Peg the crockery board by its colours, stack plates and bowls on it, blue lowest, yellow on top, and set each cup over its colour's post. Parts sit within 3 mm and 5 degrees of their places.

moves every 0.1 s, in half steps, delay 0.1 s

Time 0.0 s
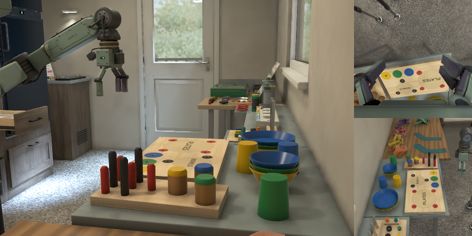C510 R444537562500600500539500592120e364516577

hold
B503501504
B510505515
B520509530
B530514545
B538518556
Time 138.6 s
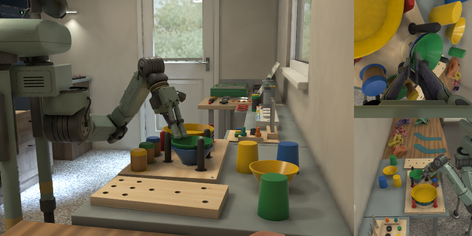C510 R499566531535582455550443435007e435576609

R500500500500500500513
hold
hold
hold
hold
hold
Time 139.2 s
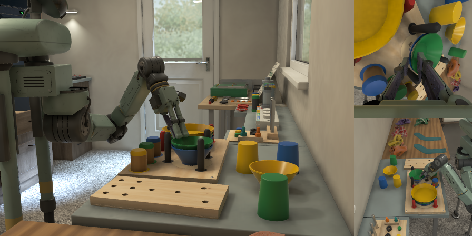C510 R499566531535582455550443435020e435576609

R496492504
R490476512
R494466512e494472508
R504462504500498500500
R530470490500494500500
R560480478500494500500
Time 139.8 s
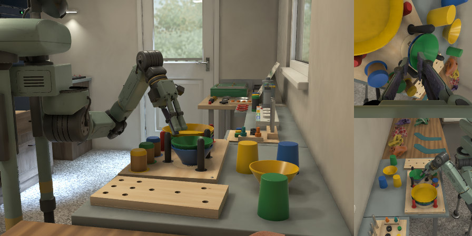C510 R499558533536582456551443436020e437569610

R580492466500494500500e568464486
R590498454498492500500e570460482
R588500446500490500500
R584500442500490498500
R582500432500492498500
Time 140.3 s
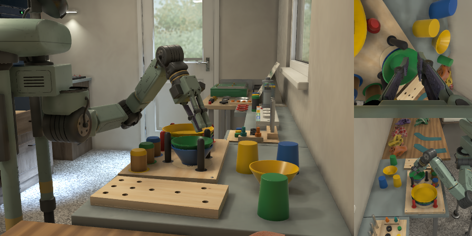C510 R521557522538583458556444439020e456559605

R574500426500492498500
R568500420500490498500e572462456
R560502420498490498500e564464454
R548508430
R532518448500496498500
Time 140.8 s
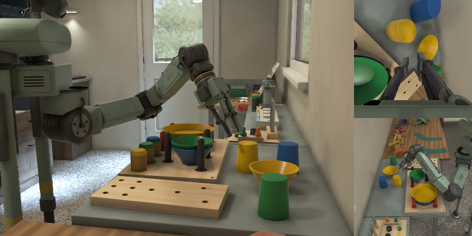C510 R539557502541583461560444444020e475550593

R520526468500496498500
R512534480
R510534490
R510528492
R506516492
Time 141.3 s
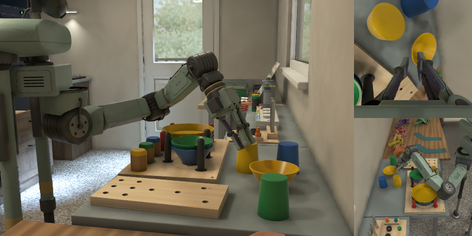C510 R544565495542582462561443445020e478554590

R502508496
hold
hold
hold
R506514494
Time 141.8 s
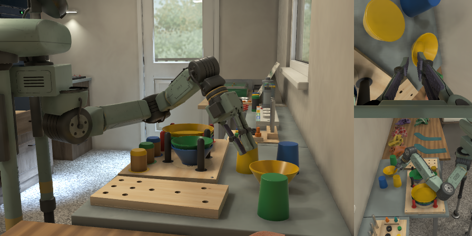C510 R544566495542582462561443445020e479554589

R514528488
R518534484e510510490
R514530486e510506494
R510522490
R508516494
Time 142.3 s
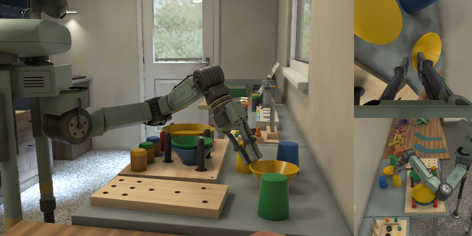C510 R548573491542582462561443445020e481557588

hold
hold
R500498500500500500480
hold
R500500500
